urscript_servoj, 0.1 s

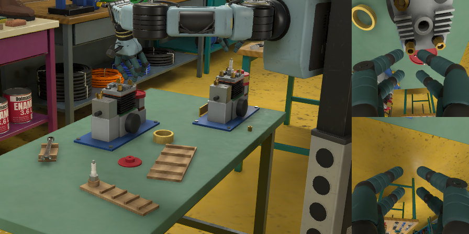R joints 95 43 -95 92 77 -93 16, 547 -247 220, 16 -25 -96, 84 54 0, 19, tips 19 -18 131, 19 17 131, -19 17 131, -19 -17 131. L joints 90 61 -93 91 -77 76 37, 518 276 194, 5 -28 -96, 99 16 0, 18, tips 19 17 131, 19 -18 131, -19 -17 131, -19 17 131. Torso joints 717. Base. Camera -837 1414 648, 67 -67 -32, -69 -72 3
servoj([1.6575, 0.7523, -1.6643, 1.6117, 1.3434, -1.6196, 0.2855]) # right
rq_move(212) # right
set_thumb([0.019, -0.018, 0.131]) # right
set_index([0.019, 0.017, 0.131]) # right
set_middle([-0.019, 0.017, 0.131]) # right
set_ring([-0.019, -0.017, 0.131]) # right
servoj([1.5746, 1.0720, -1.6297, 1.5900, -1.3437, 1.3307, 0.6446]) # left
rq_move(213) # left
set_thumb([0.019, 0.017, 0.131]) # left
set_index([0.019, -0.018, 0.131]) # left
set_middle([-0.019, -0.017, 0.131]) # left
set_ring([-0.019, 0.017, 0.131]) # left
set_torso([0.717])
set_base([0.000, 0.000, 0.0000])

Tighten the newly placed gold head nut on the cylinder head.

rq_move(213) # right
servoj([1.5931, 1.1372, -1.6532, 1.7371, -1.5264, 1.2117, 1.4093]) # left
set_thumb([0.019, 0.016, 0.131]) # left
set_index([0.019, -0.017, 0.131]) # left
set_middle([-0.019, -0.016, 0.131]) # left
set_ring([-0.019, 0.016, 0.131]) # left
set_base([0.000, 0.000, -0.0001])
